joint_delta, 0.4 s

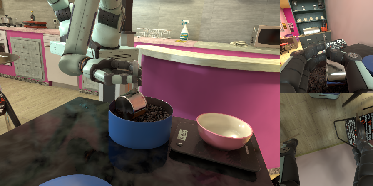R joints -31 57 -6 65 -37 81 -79, 659 62 977, 0 0 -100, 0 100 0, 152, tips 0 -92 177, 15 90 178, -15 90 178. L joints 37 48 1 122 105 -133 126, 381 704 932, -8 100 0, 99 8 -9, 0, tips 0 8 176, 15 -11 177, -15 -10 178. Torso joints 507. Camera 760 1061 1074, -71 -62 -33, -67 74 6

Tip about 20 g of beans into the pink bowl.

R500501500500500499500500i500500500m500500500 L504540475501501495596500t500473484i500523488m500524488 T501
